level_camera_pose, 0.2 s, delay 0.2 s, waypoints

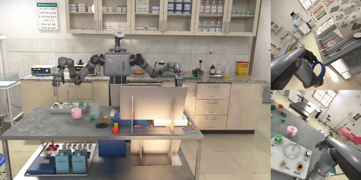R -657 434 1957, 0 100 0, -15 0 -99, 96, tips 17 -13 122, 29 106 123, 6 107 125, -18 107 121. L 420 489 2152, 0 100 1, -19 -1 98, 50, tips 17 -13 123, 27 -80 124, 6 -79 125, -14 -43 56. Base. Camera 656, 0 24 97, 100 -2 0
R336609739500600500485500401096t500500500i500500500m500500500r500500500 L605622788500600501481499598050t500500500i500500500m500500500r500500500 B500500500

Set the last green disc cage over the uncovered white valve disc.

L605622788500600501482499598035t501483497i499509499m500509498 B487499565
